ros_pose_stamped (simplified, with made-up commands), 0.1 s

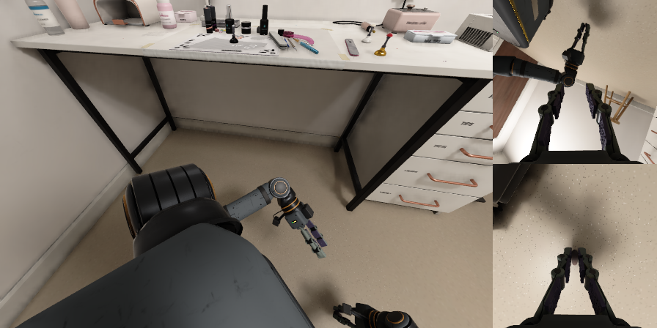R 375 -131 54, -18 29 -94, 84 55 0, 12. L 376 64 312, 12 -87 -48, 82 36 -44, 40. Camera 95 66 880, 37 56 -75, 83 -55 0
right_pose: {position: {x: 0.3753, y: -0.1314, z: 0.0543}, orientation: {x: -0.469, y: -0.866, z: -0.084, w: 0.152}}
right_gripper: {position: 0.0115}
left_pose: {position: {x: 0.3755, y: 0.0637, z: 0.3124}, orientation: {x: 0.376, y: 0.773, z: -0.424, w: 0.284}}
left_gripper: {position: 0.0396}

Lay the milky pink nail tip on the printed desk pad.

right_pose: {position: {x: 0.3773, y: -0.1259, z: 0.0750}, orientation: {x: -0.415, y: -0.893, z: -0.105, w: 0.141}}
right_gripper: {position: 0.0110}
